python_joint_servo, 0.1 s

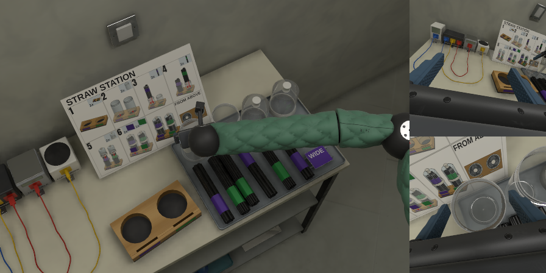R joints 106 30 -108 88 -113 73 83, 984 -143 135, 57 -20 -80, -33 -94 0, 101. L joints 36 97 -36 139 10 -34 -88, 656 419 244, 97 -19 -12, -18 -98 8, 110. Torso joints 463. Base. Camera 379 234 1407, 39 -27 -88, -59 -81 -2
right.servo_j([1.848, 0.530, -1.878, 1.534, -1.980, 1.275, 1.443])
right.gripper.move(0.101)
left.servo_j([0.625, 1.700, -0.622, 2.432, 0.172, -0.585, -1.531])
left.gripper.move(0.110)
torso.move(0.463)
base.move(0.000, 0.000, 0.000)

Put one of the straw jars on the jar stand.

right.servo_j([1.840, 0.531, -1.880, 1.536, -1.987, 1.271, 1.448])
